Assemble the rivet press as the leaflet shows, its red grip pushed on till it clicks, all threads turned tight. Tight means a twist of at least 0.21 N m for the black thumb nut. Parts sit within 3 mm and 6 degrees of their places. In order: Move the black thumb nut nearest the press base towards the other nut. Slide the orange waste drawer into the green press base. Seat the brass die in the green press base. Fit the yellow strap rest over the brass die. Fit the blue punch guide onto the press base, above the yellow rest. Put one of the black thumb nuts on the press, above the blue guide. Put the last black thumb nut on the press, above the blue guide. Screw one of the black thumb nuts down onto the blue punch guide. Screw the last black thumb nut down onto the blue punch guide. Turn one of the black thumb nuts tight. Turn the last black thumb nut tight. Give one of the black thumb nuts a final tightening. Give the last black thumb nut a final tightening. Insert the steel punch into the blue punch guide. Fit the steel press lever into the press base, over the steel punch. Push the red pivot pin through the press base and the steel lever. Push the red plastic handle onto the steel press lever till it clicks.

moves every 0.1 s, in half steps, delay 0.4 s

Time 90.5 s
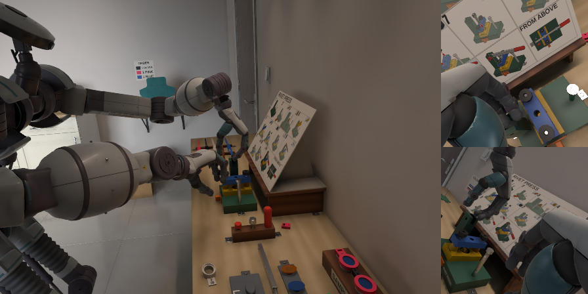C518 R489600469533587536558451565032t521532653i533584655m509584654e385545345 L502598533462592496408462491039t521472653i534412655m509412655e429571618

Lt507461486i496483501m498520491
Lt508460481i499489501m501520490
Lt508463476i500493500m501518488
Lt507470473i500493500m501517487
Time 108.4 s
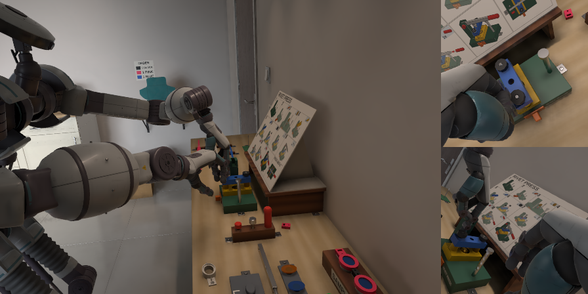C518 R489600469533587536558451565032t521532653i533584655m509584654e386545345 L486608527462592497408462490000t536402614i527366652m507450580e426575621

L478498547i497502501
L508502552i495498499e479490537
L537502534i496495498
L550500509
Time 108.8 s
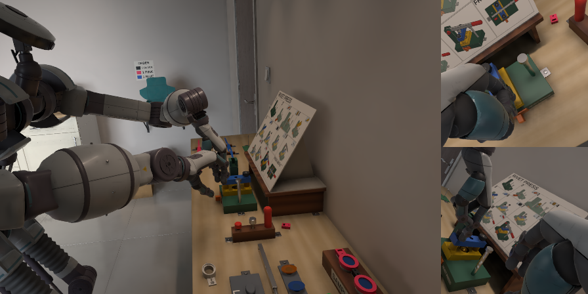C518 R489600468533587537558451565032t521532653i533584655m509584654e385545345 L478608521463593497408463491000t537402614i535373655m507450580e424577622

L546498474i497496498
L530498452i499495498
L498500443i504495498
L466500450i511497499
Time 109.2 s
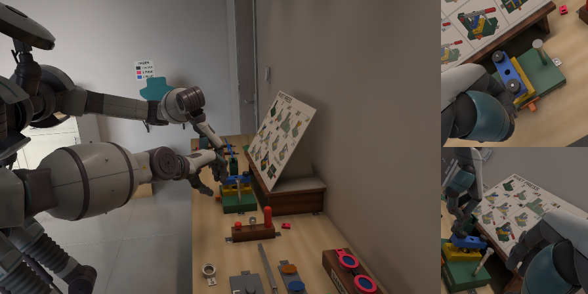C518 R489600469533587536558451565032t521532653i533584655m509584654e385545345 L481608530462592497408462491000t536404615i530372654m507450580e422575626

L446500480i513504502
L446500514i510509504
L469498542i500507503e473496540
L498500551i495504501e476490540
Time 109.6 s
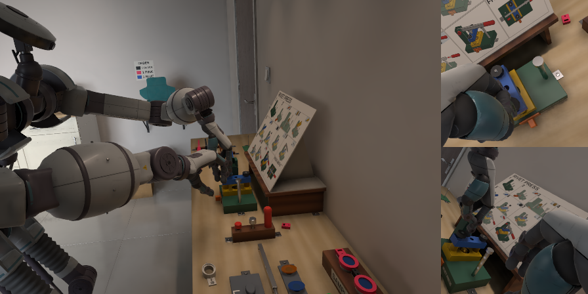C518 R489600469533587536558451565032t521532653i533584655m509584654e386545345 L485608522462593497408462490000t536401613i528362650m507450580e427576619

L532500540i493502500e490488521
L549502516i494501500
L551500483i493504501
L536500457i496509502
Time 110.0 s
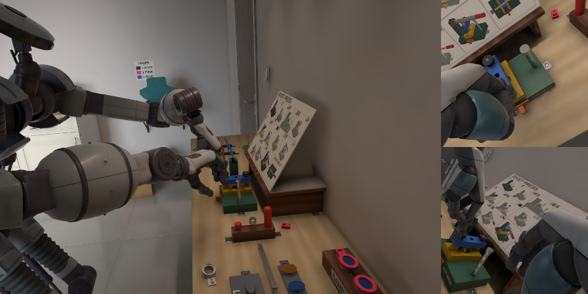C518 R489600469533587536558451565032t521532653i533584655m509584654e385545345 L476608526463593497408463491000t537401613i536369653m507450580e422576626

L507500446i501510503
L476500445i510510504
L449498464i512509504
L437500494i512514506
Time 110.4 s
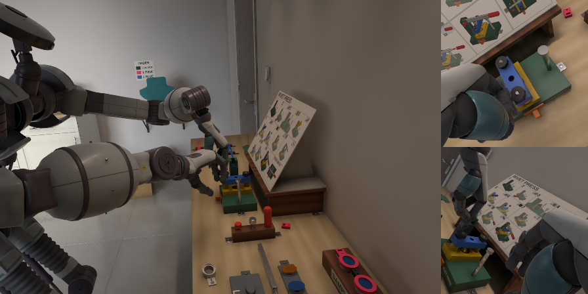C518 R489600469533587536558451565032t521532653i533584655m509584654e386545345 L485608528462592497408462490000t536401613i523372653m507450580e425575623

L451500532i509516505
L484500552i506514504e472492542
L522502548i500504501
L546502526i495499500
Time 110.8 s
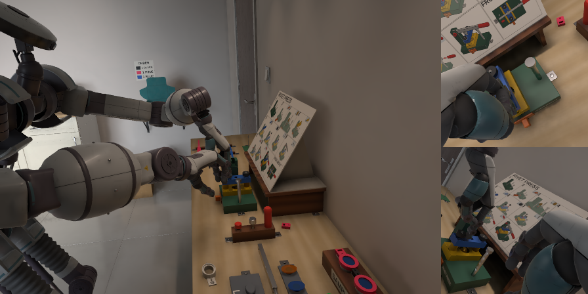C518 R489601468533587536558451565032t521532653i533584655m509584654e385545345 L479608521463593497408463491000t537402614i532369653m507450580e425577621

L550502490i494496498
L547500466i492486495
L527502450i495484494
L512502442i504483495
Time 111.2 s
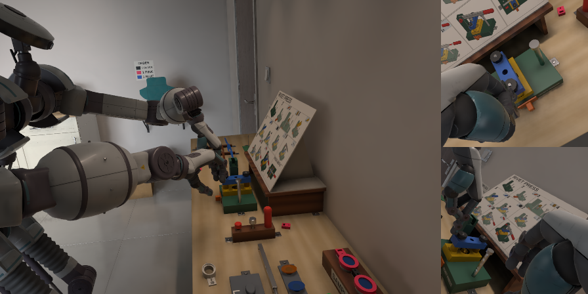C518 R489600469533587536558451565032t521532653i533584655m509584654e386545345 L479608530462593497408462492000t538405616i534377656m507450580e421575627

L511500444i511480495
L517496443
L505504497499504502500i507488497 B500500500
L506504500497508500500i506489498
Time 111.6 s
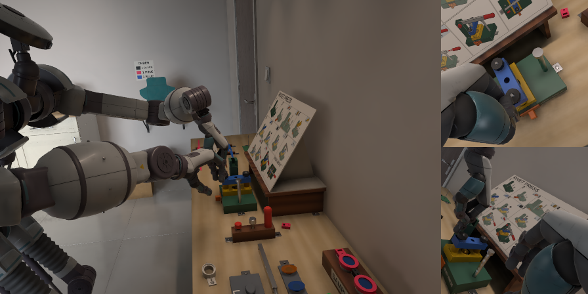C518 R488599470533587536558451565032t521532653i533584655m509584654e386545345 L482608526461592498409461488000t536406619i518385656m507450580e426576620

hold
hold
hold
L506502492
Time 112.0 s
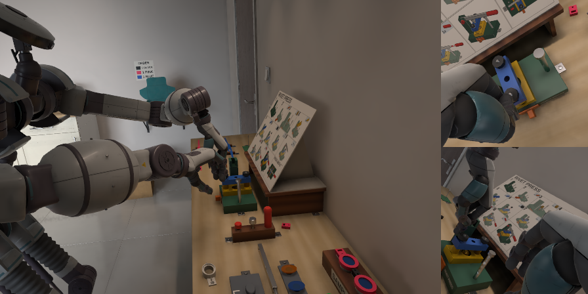C518 R489600469533587536558451565032t521532653i533584655m509584654e386545345 L482608526460591498411460480000t537405618i519380655m507450580e426576619

L500500497e497488513
L489496507e492470528
L480482514e489464535
L479464519496506499500e487470534
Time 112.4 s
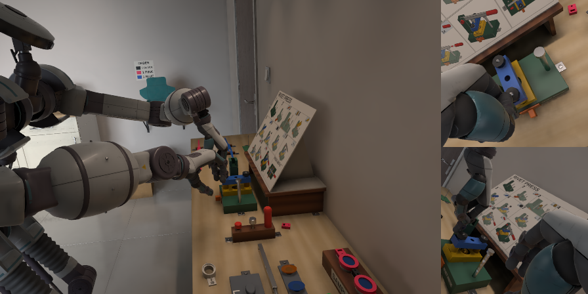C518 R489600470533587536558451565032t521532653i533584655m509584654e386545345 L482608526460592498410460483000t536404617i519381655m507450580e426576620

L479460522494510498500
L482466521491514495500
L489478517493514496500
hold
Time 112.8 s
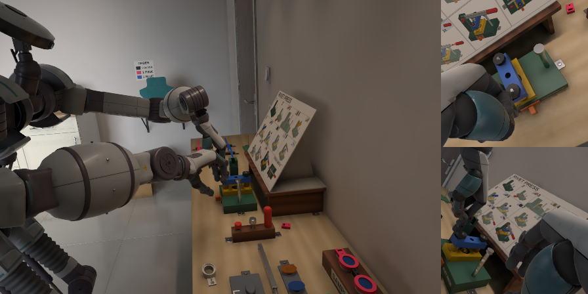C518 R489600469533587537558451565032t521532653i533584655m509584654e386545345 L479606528461592498409461485000t537402615i523372653m507450580e424569626

hold
L501502498500500500500
hold
R507496514497496500500 L500500513498504493500t489542532i511502502m499499541
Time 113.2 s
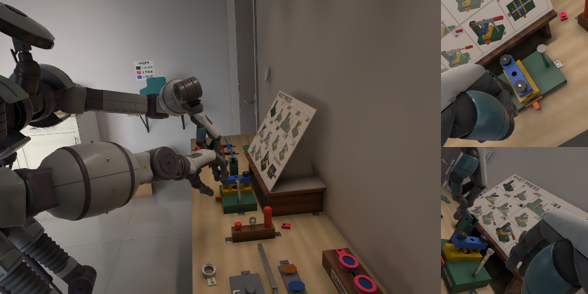C518 R489600470533587536558451565032t521532653i533584655m509584654e386545345 L476599532463593497407463495000t537402615i523372653m507450580e420568632

R519492537493488505500 L500498534494514482500t485566538i511506501m502466574
R532488564487480510500 L499498560492522469500t486562533i508508501
R541484585481472510500 L499498578487530460500i502509500
R546484597480468512500 L500500587486534454500t497520503i500510500m501488507e372504609
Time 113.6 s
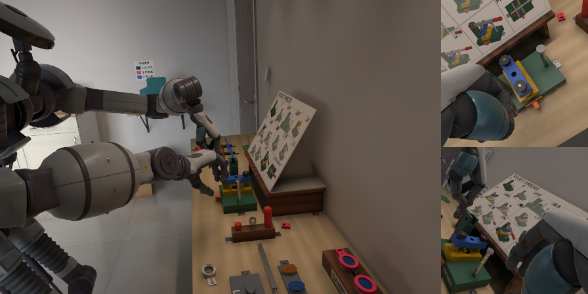C518 R489600470533587536558451565032t521532653i533584655m509584654e387545346 L476600532463593497407463495000t537402615i523372653m507450581e420568633

R546486600480466512500 L499500591485534453500t499519501i500510500e355498608
R545494599478466510500 L500500589483536452500t500516500i500511500e345492599
R545508599477466509500 L500500589485536450500t500507499i500511500e338486588
R545522599475466508500 L500502589486534451500t500497499i500511500e344474575
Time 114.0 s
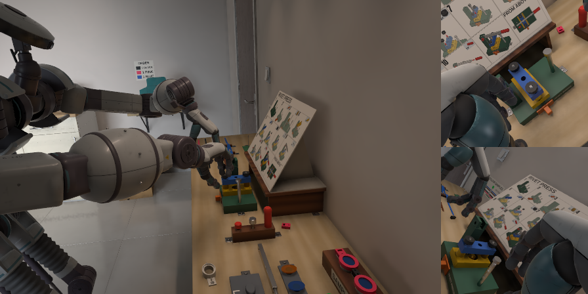C518 R497598486519593531546464581032t521532653i533584655m509584654e408541357 L478600547489599495402490518048t522469653i533384655m509417654e400570651

R544534596476466506500 L500502589485534453500t500491500i500510500e361460558
R541542590478468505500 L502504581487530460500t500489500i500510500
R538542585479470503500e573508628 L502502565489524467500t500490500i500511500
R534534574480474502500e558502617 L503500542491514477500t500496500i500511500
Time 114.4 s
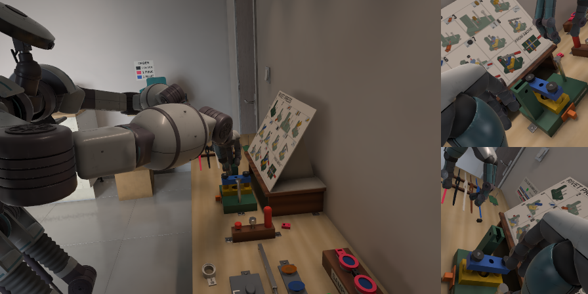C518 R506599506506598518526481595032t521532653i533584655m509584654e432540380 L479599564521596484413526542054t522481653i533398655m509416655e369566670

R527526557484480500500e543500597 L502500520495506490500t500497500i500506500
R516520537490488499500 L500502503t500501500i500501500
R507508516496494499500 L501498498500500500500t500495499i500502499m500502499
Lt500499500i500503500m499500500
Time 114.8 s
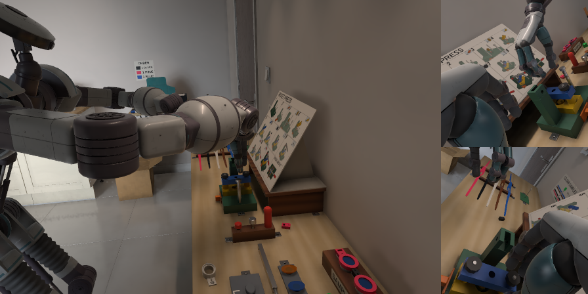C518 R513607521500600505506495600032t521532653i533584655m509584654e448542406 L480599577538588472429547553037t522471653i533409655m509416655e352559677

Lt500497499m500501499
Lt500494499i500504499m500503499
Lt500501500i501500500m500499500
Li500499500
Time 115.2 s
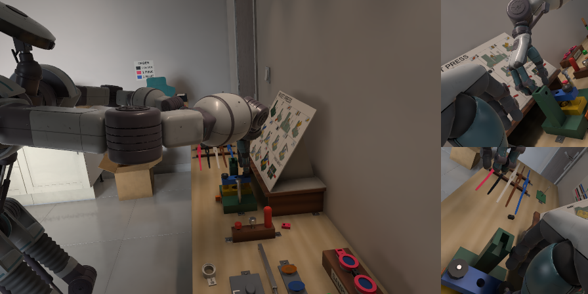C518 R516610528500600499497501600032t521532653i533584655m509584654e452543415 L481599578540587471431549553032t522468653i533414654m509417654e351558677

R501500498
R503500497
hold
hold
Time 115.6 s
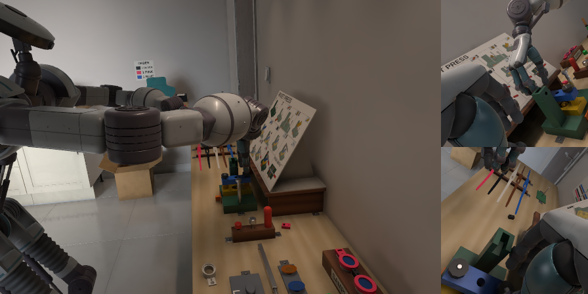C518 R516610528500600499497501600032t521532653i533584655m509584654e452543415 L480599578540587471431549553028t522466653i534417654m509418654e351558677

hold
R498512499
R498522496
R500528494500502503500
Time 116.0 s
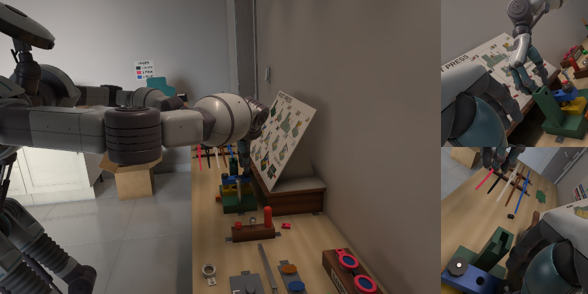C518 R517610527500600499498501600032t521532653i533584655m509584654e452543415 L480599578540587471431549553032t522468653i533416655m509416654e351558677

R502524494
R500516497
R500506500
hold
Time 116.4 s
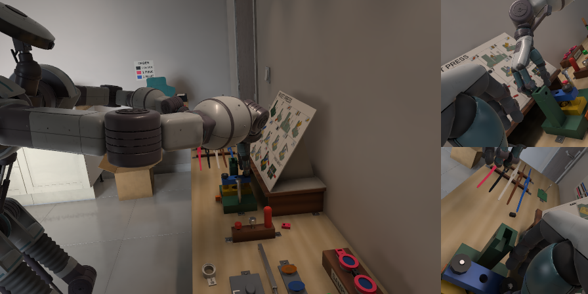C518 R516614527499600499498501600032t521532653i533584655m509584654e452545414 L480599578540587471431549553032t522468653i533416655m509416654e351558677

hold
hold
hold
Rt500504500i500496500m500497500
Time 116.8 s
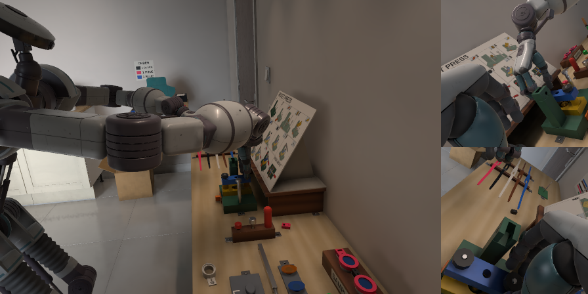C518 R516616527499600499498501600032t521532653i533584655m509584654e451546414 L480599578540587471431549553032t522468653i533416655m509416654e351558677

Rt500506500i500494500m500495500
hold
Rt500505500i500494500m500495500
Rt500499500i500494500m500495500
Rt500499500i500494500m500495500
Ri500500499m500495500
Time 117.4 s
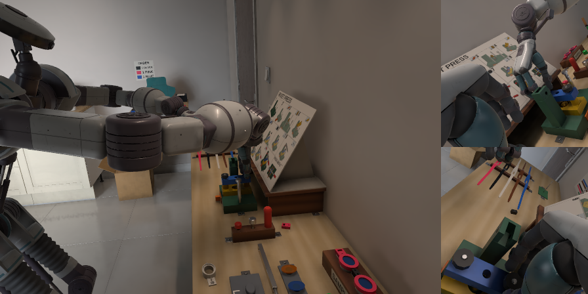C518 R516616526499600499498501600023t521536654i533579655m509580654e451546414 L480599578540587471431549553032t522468653i533416655m509416654e351558677

Rt501510498i499495498m500497499
Rt503526492i498488496m500491496
Rt504534488i498484494m499488493
R500500500500514500500t503531489
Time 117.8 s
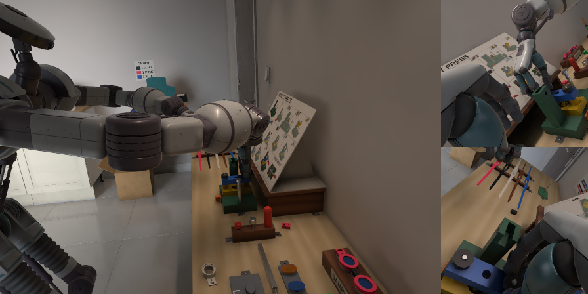C518 R516616527499600499498501600020t521534654i534575655m509575655e452546414 L480599578540587471431549553032t522468653i533416655m509416654e351558677

R500500500498540499500i497484494m499487494e494466476
R498500499498560499500t504530489
R500498500501564498500t506532488i496484495m500487494e491430474
R501498498501560498500t508536486i496482494m499484493e493422486
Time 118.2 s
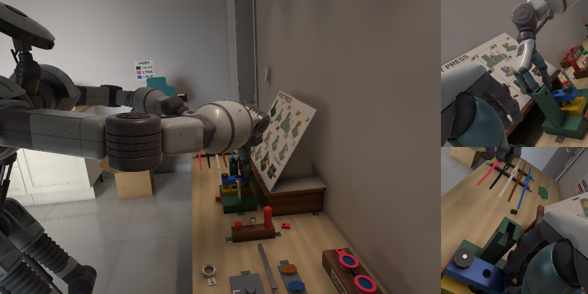C518 R516616526499600499502501600015t521538653i534573654m508574654e451546414 L481599578540587471431549553032t522468653i533416655m509416654e351558677

R501500498500556500500t510540483i496481492m499482491
R498500499500554500500t508533487i496483493m499485493e499464502
R498502499498558499500t508530489i497485494m500487494e498510493
R500502497498562499500t511533487i496484493m499484492e499552492 L501500498
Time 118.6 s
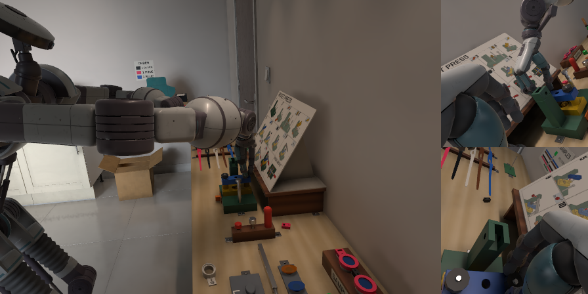C518 R516616526499600499548502588015t518539653i534573655m508575654e450533409 L480599578540587471431549553032t522468653i533416655m509416654e351558677

R500502497498566499500t514539483i496481492m499480490e501578498
R500502497499578502500t515541482i496480492m498478489e504588514
R500502494499592502500m499478489
R498502496497600500500t517540483i495481492m499477489
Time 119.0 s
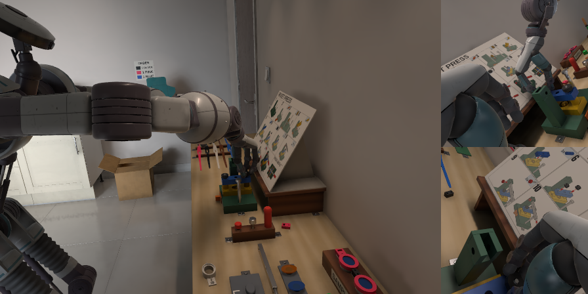C518 R516616527499600500580501560014t514540652i534572654m509576654e449533408 L480599578540587471431549553032t522468653i533416655m509416654e351559677

R497502497496598499500
R498502496496580499500t521539483m498475488e521508571
R497502495496556502500t525539483
R496500499497532503500t526538483i494480491m497479489
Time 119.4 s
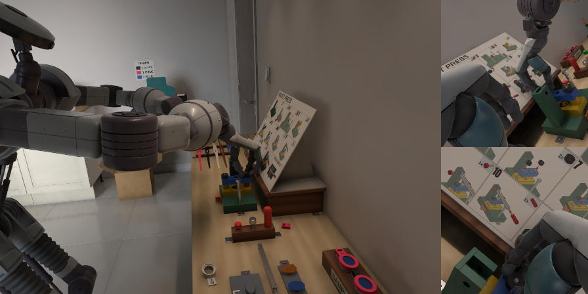C518 R516616527499600501600501510012t511541651i536570654m510578655e451546414 L481599578540587471431549553032t522468653i533416655m509416654e351558677

R494500500
Rt525539482i493478490
hold
Rt518531488i494480492m499485493
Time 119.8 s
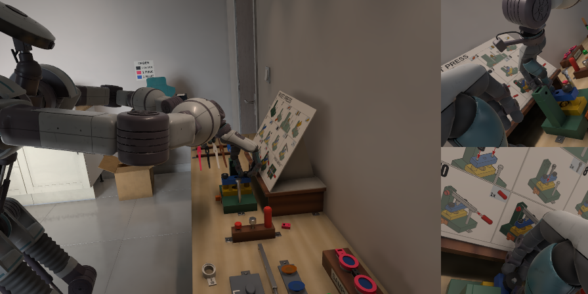C518 R517616526500600501595500469011t511542651i536572654m512575654e454548424 L481599578539587471431549553032t522468653i533416655m509416654e352558677

Rt508513497i499491497m500494498
Rt499500500i501499500m501500500
Rm500501500
Rt500500499i500500499
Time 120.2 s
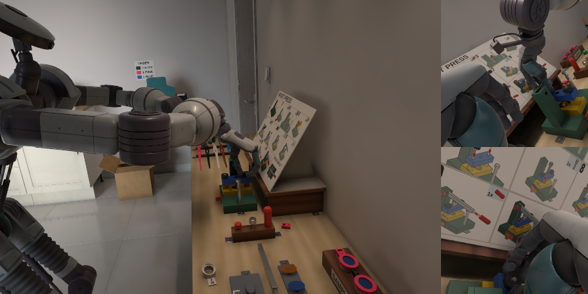C518 R516616526500600500595500468011t513542651i535574655m508573653e455548425 L481599578540587471431549553032t522468653i533416655m509416654e351558677

Rt501500499i500500499m500500499
Rt501498499i500502499m500502499
Rt504493501i500507500m500506500
Rt508491502i498509500m500510501
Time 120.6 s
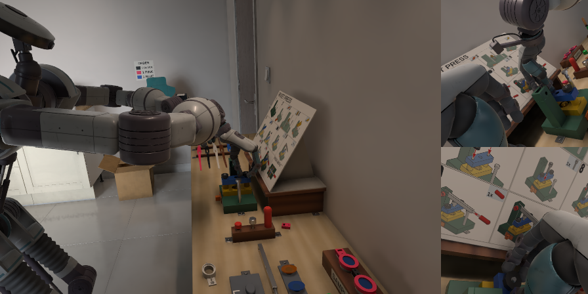C518 R516616526500600500594500467015t511541652i537575655m509576654e455547425 L481599578540587471431549553032t522468653i533416655m509416654e351558677

Rt507494502i496508500m501510501
Rt506498501i497502500m500504500
Rt504500501i498499500m500499500
Rt504500501i500498500m500496500
